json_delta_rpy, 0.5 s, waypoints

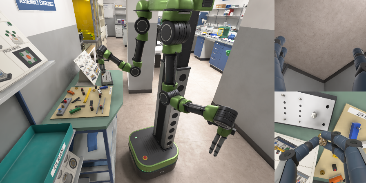R 409 -424 136, -1 3 -100, -18 98 3, 2, tips 0 -9 145, 12 10 146, -12 11 146. L -59 576 50, -4 6 -100, -95 -33 2, 126, tips 0 75 145, 12 -74 147, -12 -74 147. Base. Camera 532 863 649, -31 -80 -51, -94 35 2

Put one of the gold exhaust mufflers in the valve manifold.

{"right": {"position": {"x": -7.1, "y": 7.9, "z": -13.1}, "rotation": {"roll": 0.6, "pitch": 0.1, "yaw": -1.1}, "grip": 0.00, "thumb": {"thumb_x": 0.0, "thumb_y": 10.1, "thumb_z": -4.3}, "index": {"index_x": 0.0, "index_y": -9.2, "index_z": -3.9}, "middle": {"middle_x": 0.0, "middle_y": -9.2, "middle_z": -3.8}}, "left": {"position": {"x": 0.0, "y": 0.2, "z": -0.1}}}
